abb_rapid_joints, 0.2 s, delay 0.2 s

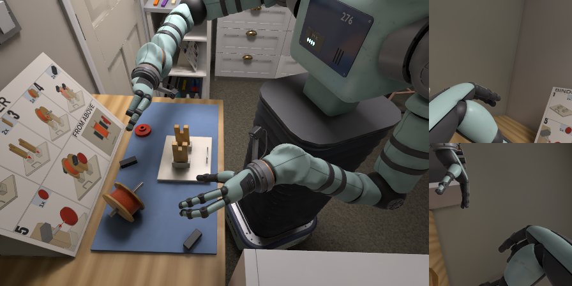R joints 64 42 -66 89 11 8 29, 570 34 210, 60 58 -55, -6 72 69, 36, tips 13 5 104, 13 72 105, 5 37 62. L joints -1 13 -14 126 -24 -46 110, 485 202 169, 85 -40 -34, -52 -74 -43, 81, tips 13 10 103, 18 -89 104, 3 -89 105. Torso joints 310. Base. Camera 540 410 548, -26 -61 -75, -93 36 4
T_ROB_R: MoveAbsJ [64.2,41.6,-65.9,88.6,11.3,8.1,28.7], vmax, fine, tool0;
T_ROB_R: g_MoveTo 36.4;
T_ROB_R: Set_thumb [12.8,5.4,104.1];
T_ROB_R: Set_index [13.2,72.3,105.0];
T_ROB_R: Set_middle [5.1,36.6,62.3];
T_ROB_L: MoveAbsJ [-1.1,12.9,-14.5,125.9,-23.8,-45.7,110.2], vmax, fine, tool0;
T_ROB_L: g_MoveTo 80.6;
T_ROB_L: Set_thumb [12.7,10.3,103.3];
T_ROB_L: Set_index [17.8,-89.0,104.3];
T_ROB_L: Set_middle [3.4,-89.5,105.3];
Set_torso [309.8];
Set_base [0.0,0.0,0.0];

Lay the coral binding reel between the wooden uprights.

T_ROB_R: MoveAbsJ [66.1,30.9,-61.7,86.0,27.5,-28.1,42.2], vmax, fine, tool0;
T_ROB_R: Set_thumb [12.9,5.1,104.0];
T_ROB_R: Set_index [13.2,72.6,105.0];
T_ROB_R: Set_middle [5.1,36.6,62.4];
T_ROB_L: MoveAbsJ [-1.1,12.9,-14.4,125.9,-23.8,-45.7,110.2], vmax, fine, tool0;
Set_base [0.0,-0.1,0.0];
